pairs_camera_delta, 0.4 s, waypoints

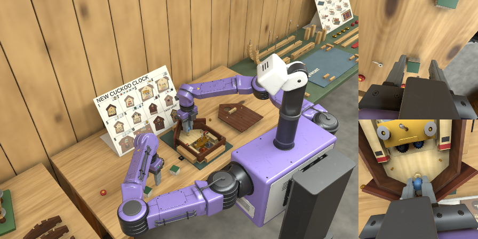R 42 42 1685, 5 76 64, -75 45 -48, 18. L -114 250 1449, 6 77 64, 85 30 -44, 52. Base. Camera 2031, -5 -77 -64

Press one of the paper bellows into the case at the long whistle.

R: position x=+0 y=+0 z=+0 grip=-18 | L: position x=-16 y=+18 z=-10 rotation rx=+0.1 ry=-0.3 rz=-0.1 | base forward=+0 left=+0 turn_left=+0.0
